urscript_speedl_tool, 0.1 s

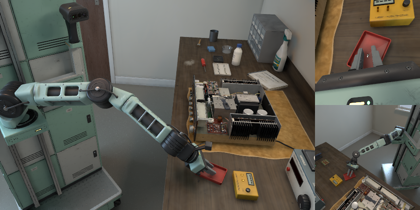R 225 783 677, 70 71 8, 11 0 -99, 22. Camera 1603, 1 57 82, 100 -2 0

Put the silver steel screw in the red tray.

speedl(in_tool([0.026, 0.001, -0.070, 0.02, -0.01, 0.01]), a=5)
rq_move(204)
